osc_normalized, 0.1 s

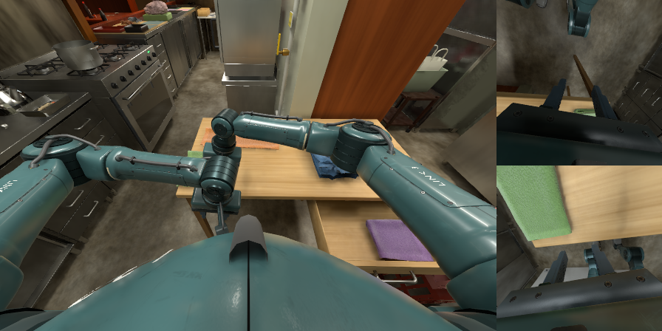R 461 99 897, -4 20 -98, 0 -98 -20, 46. L 315 96 899, 8 21 -98, 0 98 21, 49. Base. Head 0 49. Camera 106 0 1350, 66 0 -75, 0 -100 0

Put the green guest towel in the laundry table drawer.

[0.000, 0.000, 0.000, 0.000, 0.000, 0.000, 0.16, 0.000, 0.000, 0.000, 0.000, 0.000, 0.000, 0.11, 0.163, 0.051, 0.000, 0.000, 0.000]
